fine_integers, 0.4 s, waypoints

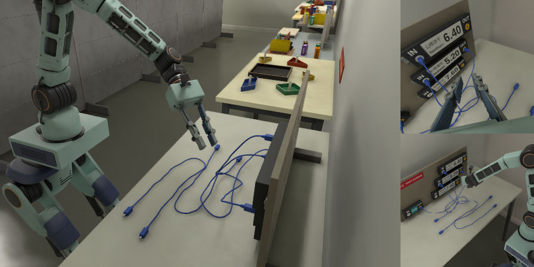R 585 -7 236, 64 -44 -63, -57 -82 -1, 28. Base. Camera 845 -712 666, -32 82 -48, 93 38 2
58484,-674,23564,25086,-7949,11912,2781,0,0,0

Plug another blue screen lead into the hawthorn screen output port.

53878,-5316,16527,21553,-12790,10183,2782,9,-1,0
